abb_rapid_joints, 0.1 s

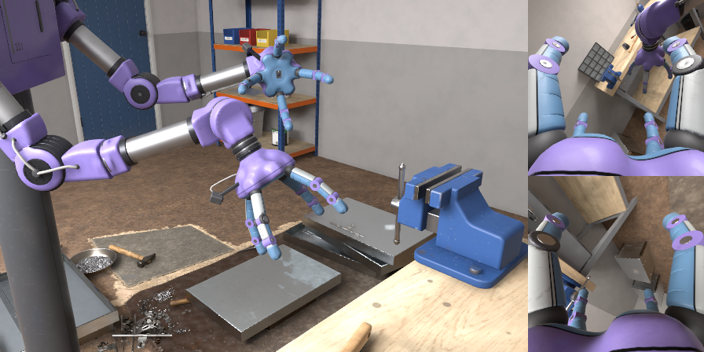R joints 23 -3 84 6 -89 -37, 749 -311 864, 53 -29 -80, 45 89 -2, 195, tips 0 -110 179, 109 0 179, 0 109 179, -109 0 179. L joints 39 1 67 116 -100 43, 732 6 1106, 15 -99 -7, -99 -14 -8, 195, tips 0 110 179, 110 0 179, 0 -110 179, -110 0 179. Camera 700 -1179 1306, -2 94 -35, 100 2 -2
T_ROB_R: MoveAbsJ [23.2,-3.0,84.5,5.7,-88.7,-37.4], vmax, fine, tool0;
T_ROB_R: g_MoveTo 195.4;
T_ROB_R: Set_thumb [0.0,-109.7,178.9];
T_ROB_R: Set_index [109.5,0.0,179.0];
T_ROB_R: Set_middle [0.0,109.5,179.0];
T_ROB_R: Set_ring [-109.4,0.3,179.0];
T_ROB_L: MoveAbsJ [39.1,1.2,66.6,115.9,-100.4,42.7], vmax, fine, tool0;
T_ROB_L: g_MoveTo 195.4;
T_ROB_L: Set_thumb [0.0,109.8,178.8];
T_ROB_L: Set_index [109.9,0.0,178.8];
T_ROB_L: Set_middle [0.0,-109.9,178.8];
T_ROB_L: Set_ring [-109.9,0.0,178.8];

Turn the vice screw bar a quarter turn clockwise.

Stop;
